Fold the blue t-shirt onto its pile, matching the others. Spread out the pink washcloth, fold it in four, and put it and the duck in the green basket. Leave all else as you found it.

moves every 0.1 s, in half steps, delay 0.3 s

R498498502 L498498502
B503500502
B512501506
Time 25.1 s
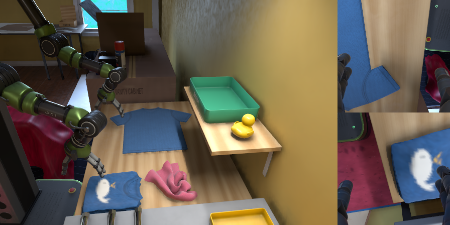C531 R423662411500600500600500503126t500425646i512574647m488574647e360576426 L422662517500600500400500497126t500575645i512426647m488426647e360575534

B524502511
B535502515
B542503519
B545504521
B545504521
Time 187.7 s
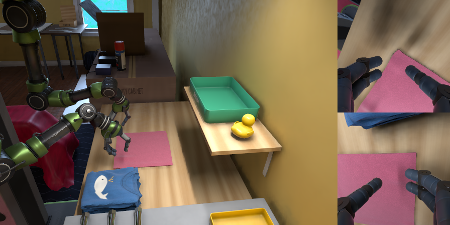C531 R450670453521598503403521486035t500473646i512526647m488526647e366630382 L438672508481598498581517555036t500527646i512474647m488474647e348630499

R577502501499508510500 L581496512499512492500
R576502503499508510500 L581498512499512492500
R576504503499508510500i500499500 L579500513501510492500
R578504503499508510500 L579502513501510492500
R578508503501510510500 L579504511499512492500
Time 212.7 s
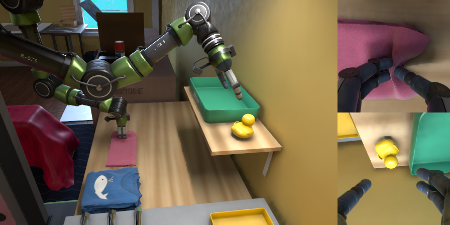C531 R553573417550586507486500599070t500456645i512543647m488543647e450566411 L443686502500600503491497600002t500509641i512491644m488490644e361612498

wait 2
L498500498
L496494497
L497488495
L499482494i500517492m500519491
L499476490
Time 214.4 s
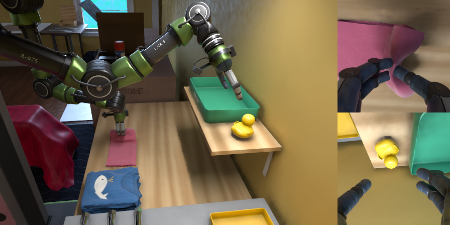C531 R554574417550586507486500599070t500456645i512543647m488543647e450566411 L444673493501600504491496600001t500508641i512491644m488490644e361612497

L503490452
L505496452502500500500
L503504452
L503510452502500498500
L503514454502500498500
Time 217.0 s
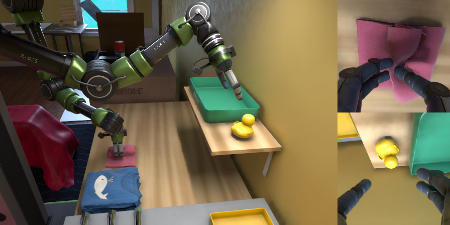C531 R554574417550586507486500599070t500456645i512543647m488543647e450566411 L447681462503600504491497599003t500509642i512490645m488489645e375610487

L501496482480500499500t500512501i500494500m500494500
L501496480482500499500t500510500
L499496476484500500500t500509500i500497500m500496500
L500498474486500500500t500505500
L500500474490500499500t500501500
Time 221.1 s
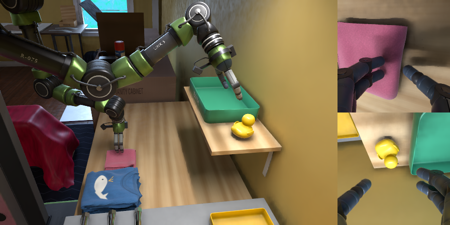C531 R553573417550586507486500599070t500456645i512543647m488543647e450566411 L445683472504596471492529595028t500523646i512478647m488478647e362612497

hold
L498504500m500499500
hold
L498502500
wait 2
L498502498498500500500t500496499i500503500m500502500
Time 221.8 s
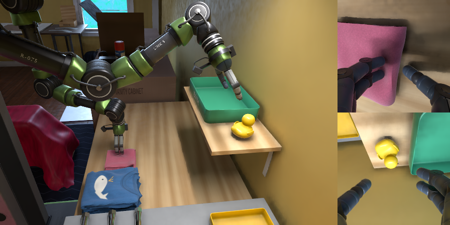C531 R553574417550586507486500599070t500456645i512543647m488543647e450566411 L445685472504596471492529595027t500523646i512478646m488478646e363612497

L499502496496500499500t500492497i500506498m500506498
L499502496496500499500t500487495i500510497m500509497
L499500496496500499500t500489496i500509497m500509497
L499498496496500499500t500489496i500510497m500510497
L497498495494500499500i500508498
L497498495t500493498i500507498m500508498
L499500496494500499500i500506498
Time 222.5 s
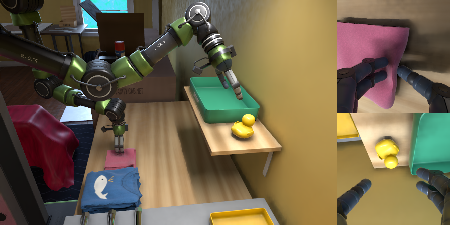C531 R553574417550586507486500599070t500456645i512543647m488543647e450566411 L445686471504595469492532595011t500512642i512484645m488484644e362612497

L499500496t500494498i500506498m500507498
L499500496496500499500t500493498i500506499m500508498
hold
L498500498498500500500i500507499
Lt500492497i500507498m500508497
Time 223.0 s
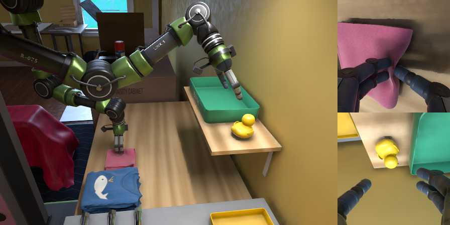C531 R553573417550586507486500599070t500456645i512543647m488543647e450566411 L445685470505594465493535593004t500509641i512488644m488487644e362612497

Li500507498
Li500507497m500509497
L498500498
hold
hold
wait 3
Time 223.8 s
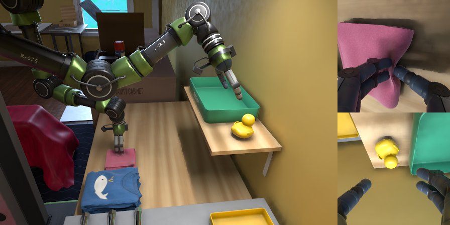C531 R553574417550586507486500599070t500456645i512543647m488543647e450566411 L445685469505593464493537593003t500509642i512489644m488488645e362612497

L496496497
L497492495504500499500
L499484494506500499500
L499474490510502499500
L502462486514504502500i500508497
L503452482518504503500
L503442482522504503500t500491496
L502432484526506502500
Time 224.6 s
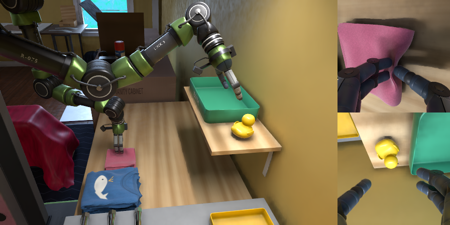C531 R554574417550586507486500599070t500456645i512543647m488543647e450566411 L445682469505594467493533594003t500509642i512489645m488488645e362612497

L504426488526508502500
L505426493524512501500
L508426497520514503500
L512430500516514502500
L512446502510512499500
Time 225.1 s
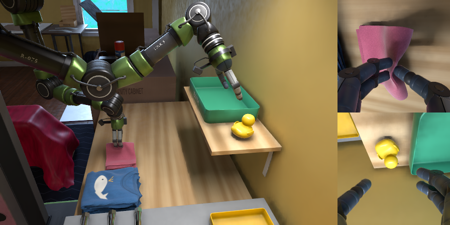C531 R554574417550586507486500599070t500456645i512543647m488543647e450566411 L446670466503599483497517599003t500509642i512490644m488489645e366612494

hold
L502490502m500508497
L500498502502500500500
hold
hold
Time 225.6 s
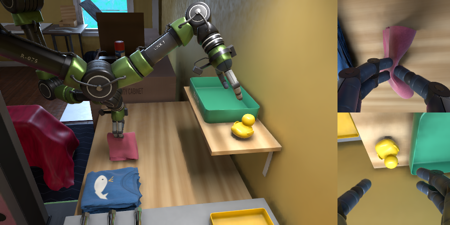C531 R554574417550586507486500599070t500456645i512543647m488543647e450566411 L448656466501600494506506600003t500509642i512490644m488489645e371611491

hold
L498496500500502500500
L500492502498504498500
L503486507499508496500
L507482509499512494500
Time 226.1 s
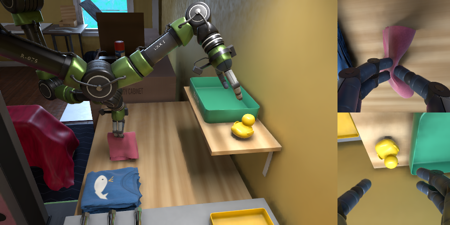C531 R554574417550586507486500599070t500456645i512543647m488543647e450566411 L449656466501600495506505600003t500509642i512490644m488489645e371611491

L510474514499518492500
L514466516497522490500
L516458516498528488500
L520452517498532486500
L524444518502534488500
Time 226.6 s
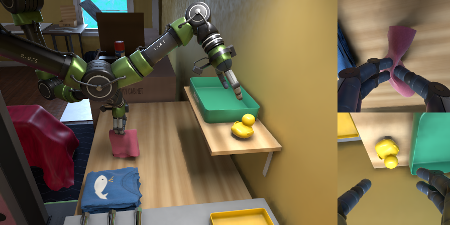C531 R554574417550586507486500599070t500456645i512543647m488543647e450566411 L450653467504600494515506599003t500509642i512490644m488489645e370611492

L528436518503536490500
L534426517507538491500
L536420517510540489500
L536414515512542490500
L536412513512542490500
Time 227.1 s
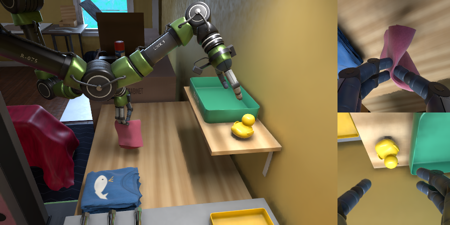C531 R553573417550586507486500599070t500456645i512543647m488543647e450566411 L456641471511599492540504592002t500509642i512490644m488489645e368612493

L538414514509540491500
L541414512509538493500m500508497
L541414510511534495500
L543414508511532495500
L543414508511530495500
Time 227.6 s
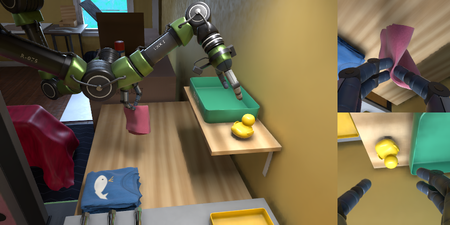C531 R553573417550586507486500599070t500456645i512543647m488543647e450566411 L465622475516599495566493574002t500508642i512490644m488489645e373611492

L543414508510528497500
L543416508510528497500m500508497
L545416509510528497500
L547418509510528497500
L549420509508528497500
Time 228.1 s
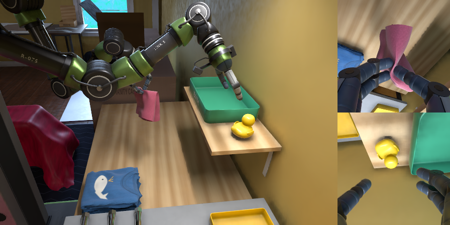C531 R554574417550586507486500599070t500456645i512543647m488543647e450566411 L475603477517599499582486556002t500508642i512490644m488489645e387607488

L551420507507524497500
L553420508505520497500
L557418508504516499500
L559418509504516499500m500508497
L561420509502516498500
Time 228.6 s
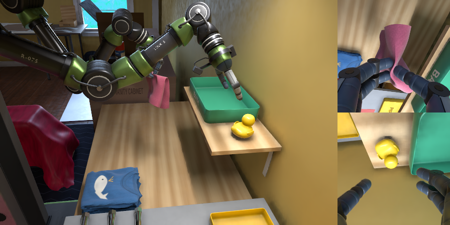C531 R554574417550586507486500599070t500456645i512543647m488543647e450566411 L487585478519598502591482536001t500508642i512490644m488489645e403599486

L564426507502516498500
L568438508503516496500t500491497
L572452508503514496500
L577466509502512498500
L581474510502508498500t500491496i500508497m500509496
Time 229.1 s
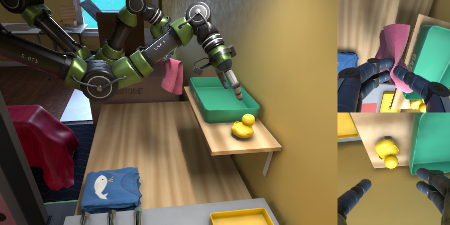C531 R554574417550586507486500599070t500456645i512543647m488543647e450566411 L502568480520598503595480524001t500508642i512490644m488490645e420586485

L583482512500506498500i500509497
L579488509500504498500
L571492510
L561498509500502498500
L549504509
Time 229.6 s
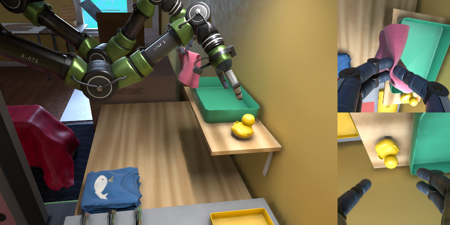C531 R554574417550586507486500599070t500456645i512543647m488543647e450567411 L520561482520598503596480517001t500507642i512490645m488489645e431574487

L542510506
L534510505
L526510504
L516508504
L508504503
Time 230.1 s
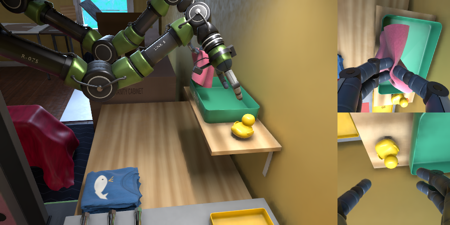C531 R554574417550586507486500599070t500456645i512543647m488543647e450567411 L533562484520598503597480516001t500507642i512490645m488489645e437565488

hold
L500498500
hold
hold
hold
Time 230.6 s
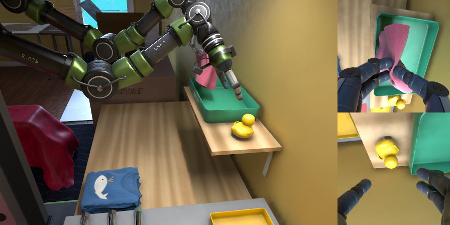C531 R554574417550586507486500599070t500456645i512543647m488543647e449567411 L537564484521598502597479516001t500507642i512490645m488489645e438564489

hold
hold
hold
hold
hold
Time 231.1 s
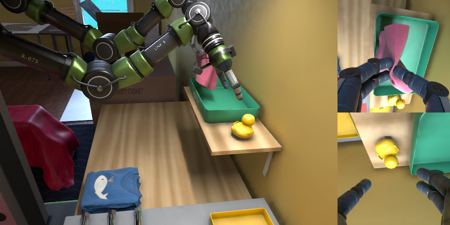C531 R554574417550586507486500599070t500456645i512543647m488543647e450567411 L537564484521598502597479516001t500507642i512490645m488489645e438564489

hold
hold
hold
hold
hold
L498500502
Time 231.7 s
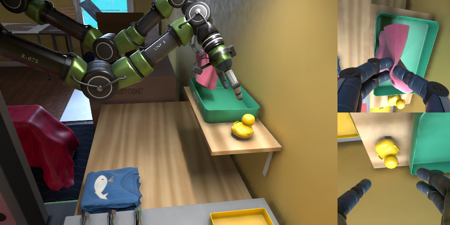C531 R554574417550586507486500599070t500456645i512543647m488543647e450567411 L537564484521598502597479516001t500507642i512490645m488489645e438564489

L502504502
L508510503
L512514502
L516522502
L518530503
L516538504
L512540504
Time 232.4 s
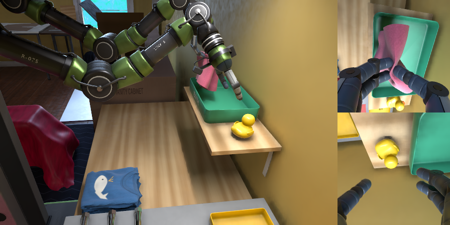C531 R554574417550586507486500599070t500456645i512543647m488543647e450567411 L539566485521598502597479516001t500507642i512490645m488489645e438563489

L512540504500500498500
L516538502501500496500
L520538503501500494500
L522536503501500492500
L522536503501500492500
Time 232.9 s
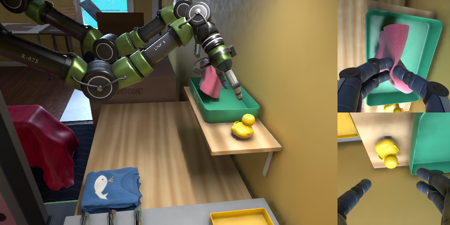C531 R554574417550586507486500599070t500456645i512543647m488543647e450567411 L543575485521598503597479516001t500507642i512490645m488489645e438564489

L522536503
L521536505501502494500
L521534505501502494500
L520530503501500494500
L516522502501500494500
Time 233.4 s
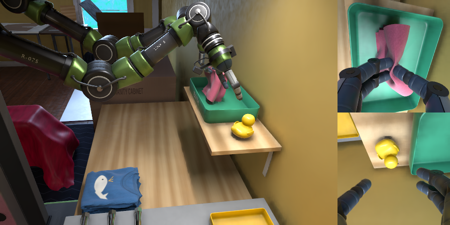C531 R554574417550586507486500599070t500456645i512543647m488543647e450567411 L549583486525597503596475516001t500507643i512490645m488489645e437566490

L510514501
L504510501501500496500
hold
hold
hold
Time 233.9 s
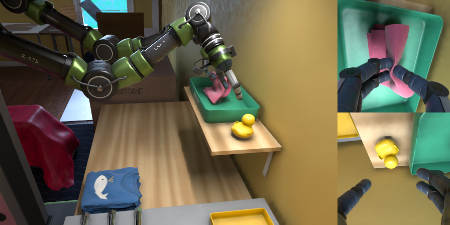C531 R554574417550586507486500599070t500456645i512543647m488543647e450567411 L553589487528596504595471515001t500507643i512490645m488489645e437566490

hold
hold
hold
L496496501
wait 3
L500500502
L502504502
L508508503500500498500
L512514504501500496500
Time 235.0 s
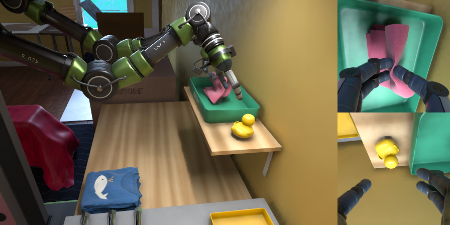C531 R554574417550586507486500599070t500456645i512543647m488543647e450567411 L553590487529596504594471515001t500507643i512490645m488489645e437566490

L520520505501500494500
L523526505501500494500
L525528506501500492500
L525528506501500492500
L525530506501500492500
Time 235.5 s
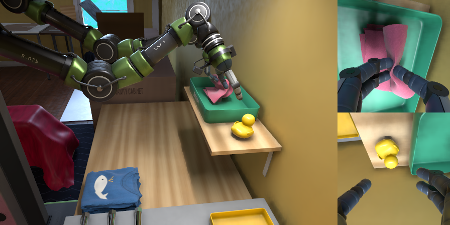C531 R554574417550586507486500599070t500456645i512543647m488543647e450567411 L557593487531595504594469515001t500508643i512490645m488489645e438565491

L525530506501500492500
L525530506501500492500
L523530505501500492500
L520528505501500492500m500509497
L512524504
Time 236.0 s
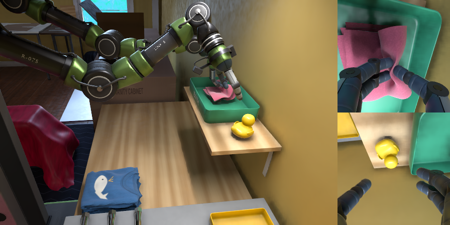C531 R554574417550586507486500599070t500456645i512543647m488543647e449567411 L564600488536593505592464515001t500508643i512490645m488490645e440561491

L506518503
L500514502500500498500t500490495
Lm500508497
hold
hold
